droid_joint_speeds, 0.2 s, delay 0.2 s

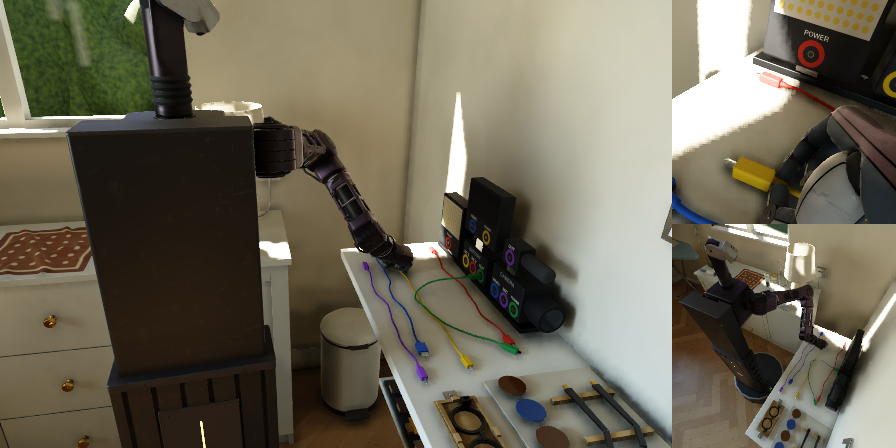R joints 79 25 143 117 -2 -72 -83, 244 -511 -2, 47 -6 -88, -3 -100 6, 0, tips 15 31 90, 16 45 92, 6 37 57, -8 34 51, -17 33 46. Torso joints 723. Base. Camera -788 -73 592, 89 -23 -39, -25 -97 1

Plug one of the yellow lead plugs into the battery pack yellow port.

[0.08, -0.18, -0.24, 0.20, -0.02, 0.06, 0.32, 1.00, 0.000, 0.000, 0.000, 0.000, 0.000, 0.000, 0.000, 0.000, -0.006, 0.000, -0.001, -0.007, -0.001, 0.003, -0.005, -0.001, 0.000, 0.000, 0.00]
